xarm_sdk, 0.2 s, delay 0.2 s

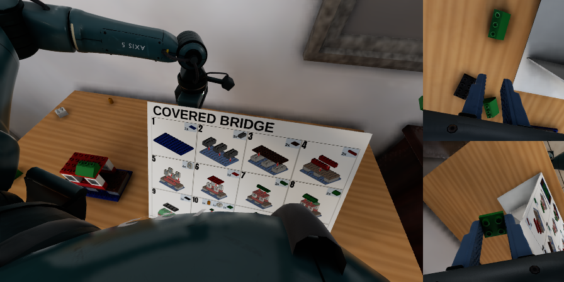R 440 -205 332, 1 1 -100, -99 16 -1, 31. L 452 218 118, -1 0 -100, -99 -16 1, 21. Base. Head 22 50. Camera 101 28 513, 59 24 -77, 37 -93 0
right.set_servo_cartesian([439.7, -204.6, 332.4, -179.7, 0.4, -99.3])
right.set_gripper_position(237)
left.set_servo_cartesian([451.9, 217.5, 118.1, 179.2, 0.2, -80.8])
left.set_gripper_position(166)
base.move(0.0, 0.0, 0.0)
head.move(21.8, 50.3)

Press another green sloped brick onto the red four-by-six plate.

right.set_gripper_position(0)
left.set_servo_cartesian([474.1, 162.5, 87.7, 179.7, -0.1, -81.4])
base.move(-0.1, -0.1, 0.0)
head.move(21.7, 50.3)
